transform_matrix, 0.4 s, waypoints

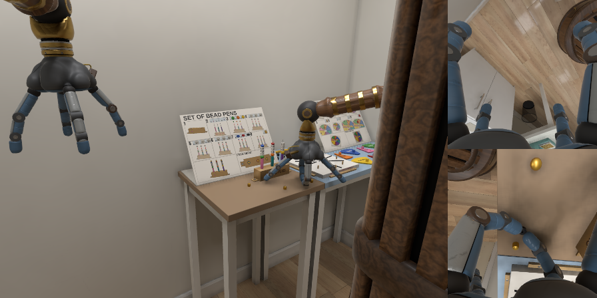R 474 -173 803, 1 0 -100, 87 -50 1, 10, tips 0 -15 163, 146 0 157, 0 15 163, -146 0 157. L 419 572 1090, 0 0 -100, 26 -97 0, 195, tips 0 110 179, 110 0 179, 0 -110 179, -110 0 179. Base. Camera -261 470 1225, 89 -37 -28, -39 -92 -2
right matrix: 0.500 0.866 0.006 0.474 0.866 -0.500 -0.002 -0.173 0.001 0.006 -1.000 0.803; gripper: 0.010; thumb: 0.000 -0.015 0.163; index: 0.146 0.000 0.157; middle: 0.000 0.015 0.163; ring: -0.146 0.000 0.157
left matrix: 0.965 0.262 -0.002 0.419 0.262 -0.965 0.000 0.572 -0.002 -0.001 -1.000 1.090; gripper: 0.195; thumb: 0.000 0.110 0.179; index: 0.110 0.000 0.179; middle: 0.000 -0.110 0.179; ring: -0.110 0.000 0.179
base: 0.000 0.000 0.000

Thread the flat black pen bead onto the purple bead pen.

right gripper: 0.000; thumb: 0.000 -0.011 0.161; index: 0.139 0.000 0.163; middle: 0.000 0.010 0.160; ring: -0.139 0.000 0.163
left matrix: 0.965 0.262 -0.003 0.420 0.262 -0.965 0.001 0.572 -0.003 -0.001 -1.000 1.090
